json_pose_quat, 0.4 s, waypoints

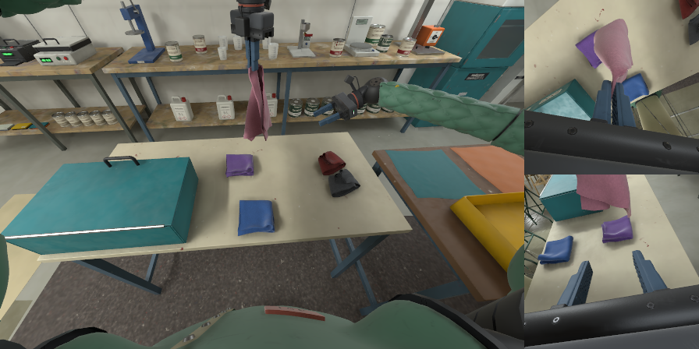R 754 -286 239, -4 89 -45, 100 5 1, 56. L 738 -34 436, 0 0 -100, -70 -71 0, 4. Base. Head -5 48. Camera 136 -10 626, 66 -6 -75, -9 -100 0
{"right": {"position": [0.754, -0.286, 0.239], "rotation": [0.377, -0.587, -0.618, -0.362], "gripper": 0.056}, "left": {"position": [0.738, -0.034, 0.436], "rotation": [0.002, -0.925, 0.380, 0.001], "gripper": 0.004}, "base": [0.000, 0.000, 0.000], "head": [-0.086, 0.838]}

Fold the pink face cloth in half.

{"right": {"position": [0.756, -0.282, 0.236], "rotation": [0.395, -0.577, -0.604, -0.383], "gripper": 0.053}, "left": {"position": [0.737, -0.040, 0.437], "rotation": [-0.001, -0.962, 0.275, 0.001], "gripper": 0.000}}
